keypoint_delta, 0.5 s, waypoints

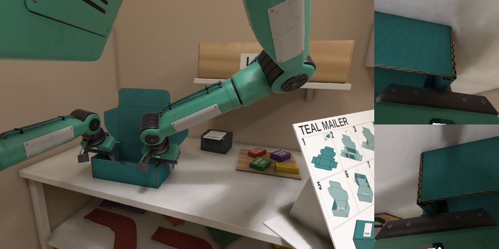R -64 352 710, 15 85 51, -96 0 28, 10. L -284 352 774, 14 84 52, -96 -1 27, 11. Base. Camera 377, 0 26 97, 100 -2 0

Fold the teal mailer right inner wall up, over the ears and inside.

R502440483514507487468504500 L490439487480508496524505483 B500500500
